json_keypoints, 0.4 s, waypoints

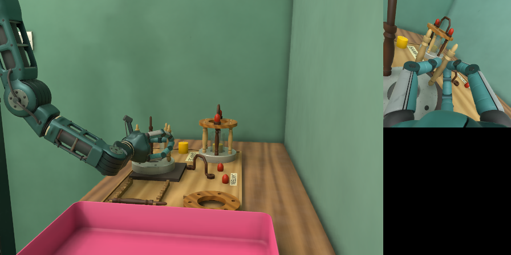R 413 303 118, 53 85 1, 85 -53 -1, 6, tips 0 -22 152, 6 3 150, -5 3 151. Base. Camera 849 -670 387, -34 92 -21, 94 35 1
{"arm": {"points": [348.7, 201.3, 116.5, 401.8, 309.6, 117.9, 423.7, 295.8, 117.7], "thumb": [0.0, -21.6, 152.0], "index": [5.5, 3.2, 150.1], "middle": [-5.1, 2.9, 151.2]}, "base": [0.0, 0.0, 0.000]}

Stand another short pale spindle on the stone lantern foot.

{"arm": {"points": [346.8, 201.2, 99.3, 392.6, 314.3, 96.9, 429.4, 291.0, 96.5], "thumb": [0.0, 5.3, 136.6], "index": [-22.8, -13.0, 125.8], "middle": [24.4, -13.7, 124.1]}, "base": [-0.2, 0.0, 0.000]}
